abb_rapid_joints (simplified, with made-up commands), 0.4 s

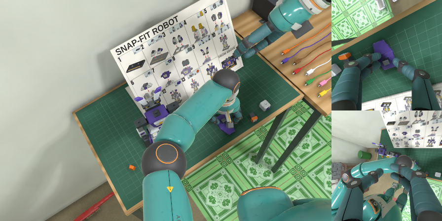R joints 80 83 -31 115 -65 76 -38, 424 -167 410, 31 58 -76, 22 -82 -53, 14, tips 0 -16 145, 12 15 146, -12 16 146. L joints 99 0 -91 51 -83 72 132, 448 -162 29, -2 -3 -100, 47 88 -4, 26, tips 0 22 146, 12 -21 146, -12 -21 146. Torso joints 477. Base. Camera 142 137 898, 46 -16 -88, -52 -84 -12
T_ROB_R: MoveAbsJ [80.5,83.0,-31.3,115.4,-64.8,75.6,-37.8], v10, fine, tool0;
T_ROB_R: g_MoveTo 14.1;
T_ROB_R: Set_thumb [0.0,-16.1,145.2];
T_ROB_R: Set_index [11.5,14.7,146.1];
T_ROB_R: Set_middle [-11.5,15.7,146.3];
T_ROB_L: MoveAbsJ [98.6,-0.1,-90.9,50.7,-82.7,71.6,131.6], v10, fine, tool0;
T_ROB_L: g_MoveTo 25.7;
T_ROB_L: Set_thumb [0.0,22.0,145.6];
T_ROB_L: Set_index [11.5,-20.6,146.3];
T_ROB_L: Set_middle [-11.5,-21.0,146.3];
Set_torso [476.7];
Set_base [0.0,0.0,0.0];

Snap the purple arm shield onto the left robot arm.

T_ROB_R: g_MoveTo 14.5;
T_ROB_R: Set_thumb [0.0,-16.2,145.2];
T_ROB_R: Set_index [11.5,15.0,146.2];
T_ROB_R: Set_middle [-11.5,15.8,146.3];
T_ROB_L: MoveAbsJ [98.1,-0.6,-91.1,50.1,-82.9,71.2,131.4], v20, fine, tool0;
T_ROB_L: g_MoveTo 25.9;
T_ROB_L: Set_thumb [0.0,21.5,145.8];
T_ROB_L: Set_index [11.5,-20.7,146.3];
T_ROB_L: Set_middle [-11.5,-21.5,146.4];
Set_base [0.0,0.1,0.0];
